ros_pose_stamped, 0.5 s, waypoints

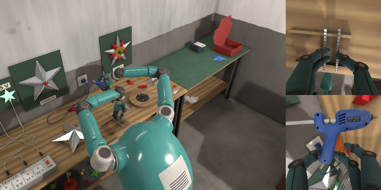R 710 -177 173, 68 27 -68, -73 29 -62, 40, tips 0 -38 146, 12 34 147, -12 3 147. L 442 -140 40, 0 6 -100, 4 -100 -6, 13, tips 0 15 145, 12 -15 147, -12 -14 146. Base. Camera -544 591 1223, 56 -55 -62, -69 -73 2
right_pose: {position: {x: 0.7102, y: -0.1768, z: 0.1728}, orientation: {x: -0.582, y: 0.707, z: -0.124, w: 0.382}}
right_gripper: {position: 0.0397}
right_thumb: {thumb_x: 0.0000, thumb_y: -0.0379, thumb_z: 0.1458}
right_index: {index_x: 0.0115, index_y: 0.0343, index_z: 0.1474}
right_middle: {middle_x: -0.0115, middle_y: 0.0035, middle_z: 0.1473}
left_pose: {position: {x: 0.4418, y: -0.1396, z: 0.0405}, orientation: {x: -0.999, y: -0.019, z: -0.003, w: 0.030}}
left_gripper: {position: 0.0126}
left_thumb: {thumb_x: 0.0000, thumb_y: 0.0150, thumb_z: 0.1450}
left_index: {index_x: 0.0115, index_y: -0.0151, index_z: 0.1470}
left_middle: {middle_x: -0.0115, middle_y: -0.0144, middle_z: 0.1464}
base: {forward: 0.0000, left: 0.0000, turn_left: 0.000}

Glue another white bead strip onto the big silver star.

right_pose: {position: {x: 0.7101, y: -0.1768, z: 0.1732}, orientation: {x: -0.582, y: 0.707, z: -0.125, w: 0.382}}
right_gripper: {position: 0.0245}
right_thumb: {thumb_x: 0.0000, thumb_y: -0.0217, thumb_z: 0.1428}
right_index: {index_x: 0.0115, index_y: 0.0253, index_z: 0.1463}
right_middle: {middle_x: -0.0115, middle_y: -0.0164, middle_z: 0.1363}
left_pose: {position: {x: 0.4423, y: -0.1440, z: 0.0382}, orientation: {x: -0.999, y: -0.019, z: -0.003, w: 0.030}}
left_gripper: {position: 0.0151}
left_thumb: {thumb_x: 0.0000, thumb_y: 0.0167, thumb_z: 0.1458}
left_index: {index_x: 0.0115, index_y: -0.0154, index_z: 0.1464}
left_middle: {middle_x: -0.0115, middle_y: -0.0145, middle_z: 0.1464}
base: {forward: -0.0002, left: 0.0000, turn_left: 0.000}
